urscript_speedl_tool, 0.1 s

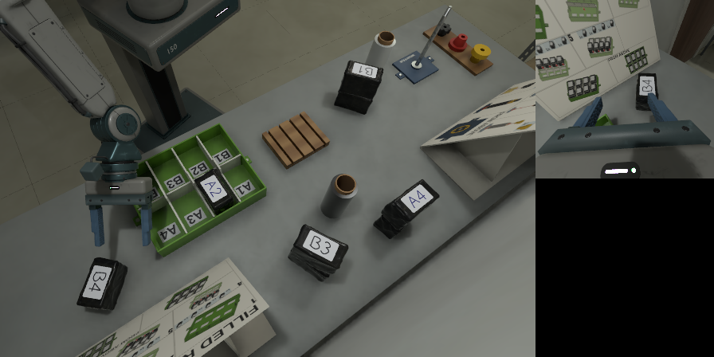R -270 622 174, 2 56 -83, -100 0 -2, 80. Camera 741, 2 89 45, 100 -3 0

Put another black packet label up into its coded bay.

speedl(in_tool([0.062, 0.128, 0.095, -0.37, 0.01, 0.22]), a=5)
rq_move(69)
